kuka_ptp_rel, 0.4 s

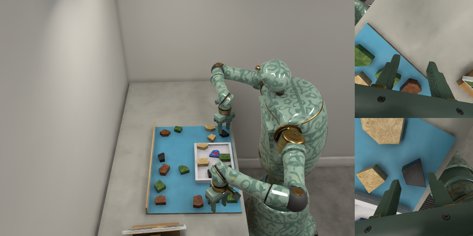R joints 96 39 -88 137 -130 112 114, 339 -125 53, -1 0 -100, -80 -60 0, 46. L joints 112 85 -93 114 134 -118 13, 409 438 105, 0 0 -100, 83 56 0, 46. Torso joints 256. Base. Camera 518 1443 1379, 4 -78 -62, -100 -2 -4

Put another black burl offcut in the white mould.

R: PTP_REL {A1 -0.80, A2 0.08, A3 -0.77, A4 -0.16, A5 -1.03, A6 -0.63, A7 0.10}
